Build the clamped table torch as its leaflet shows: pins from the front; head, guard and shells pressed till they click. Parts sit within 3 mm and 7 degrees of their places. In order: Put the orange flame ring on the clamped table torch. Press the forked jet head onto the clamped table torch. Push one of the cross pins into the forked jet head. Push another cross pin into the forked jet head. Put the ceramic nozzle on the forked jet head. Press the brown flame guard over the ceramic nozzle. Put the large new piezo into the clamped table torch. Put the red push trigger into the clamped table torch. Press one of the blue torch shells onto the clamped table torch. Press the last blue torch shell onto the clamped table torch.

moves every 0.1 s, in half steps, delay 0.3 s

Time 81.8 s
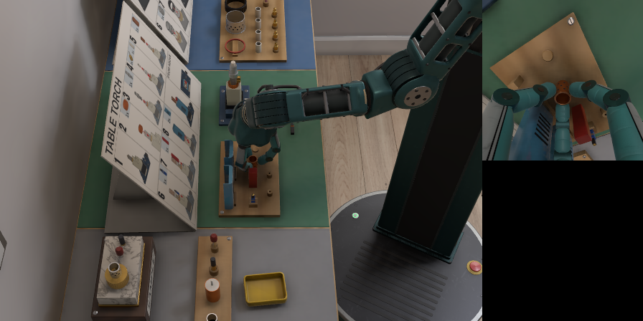C553 R502798470500600500550500413019t500482652i516509653m485509653e576736470

Rt500518489i477486484m524486483
Rt500524484i469482476m531482475
Rm529483478
R500498500t500523486
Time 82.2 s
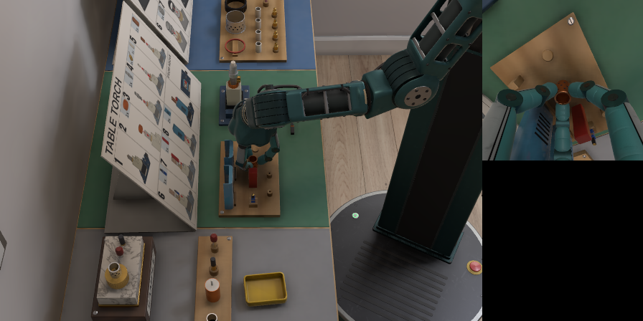C553 R502798471500600500550500413015t500484652i514508652m487507652e576736470

R500494500
R500488500
R500486500
R500484500
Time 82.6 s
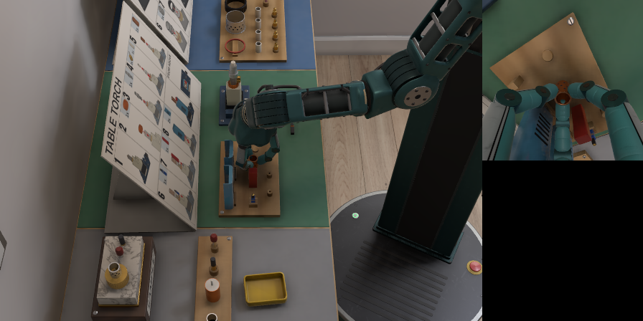C553 R502797471500600500550500413014t500485651i514508652m488507651e576736470

R500480500
R500484500
R500492500
hold
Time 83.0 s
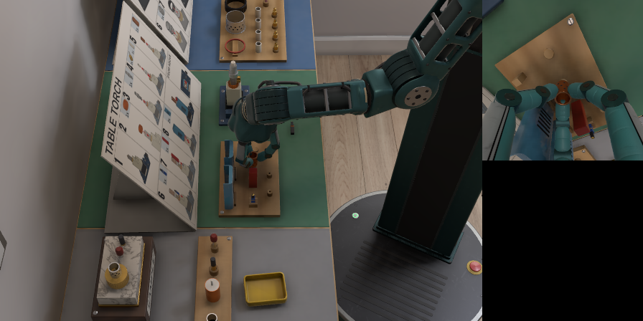C553 R502794471500600500550500413014t500485651i514508652m488507651e576736470

hold
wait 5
R499474506500504502500
R497448512500512504500
R494444525499538512500i470482477m528485480
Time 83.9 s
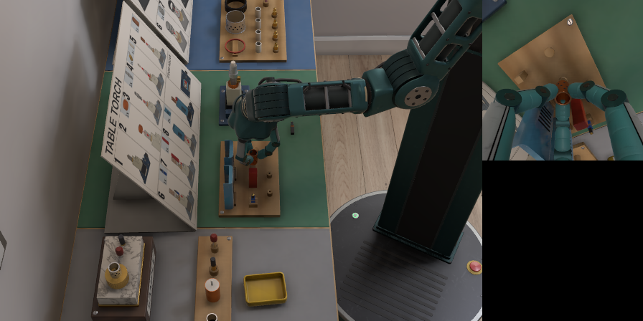C553 R502792471500600500550500413014t500485651i514508652m488507651e576736470

R495452533496566522500
R495464535491578531500
R497474530487580535500
R498480524483578538500
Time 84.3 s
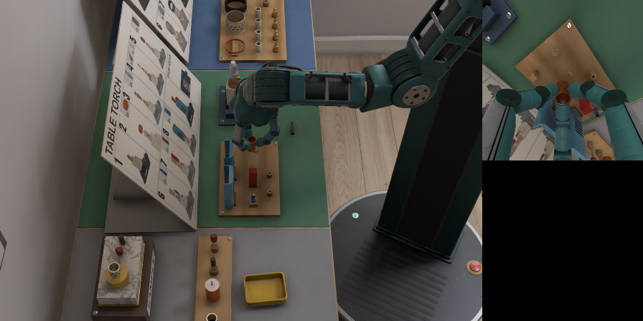C553 R501782475490600499525502403014t500485651i514508652m488507651e575736471

R498482522479576540500
R498486522473574540500
R498488522469572541500
R498488520463570539500
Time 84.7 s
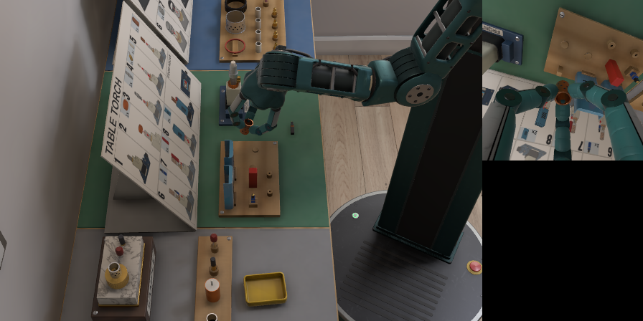C553 R500777481463593501468488406014t500485651i514508652m488507651e579738473

R498488520457568540500
R498488520453566538500
R498488520451566534500
R498486520446566527500
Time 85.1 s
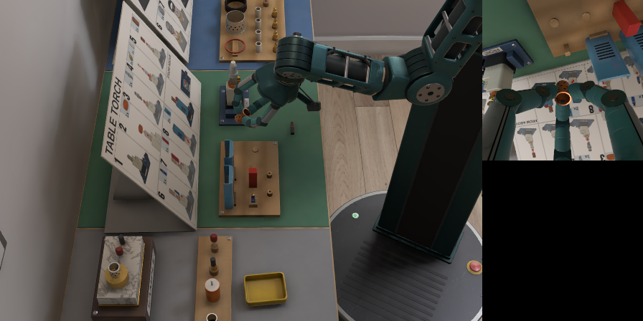C553 R498774485438578504435452441014t500485651i514508652m488507651e586740476

R496486520441564519500
R494486521437562514500
R494486521437562510500
R494486521436562504500
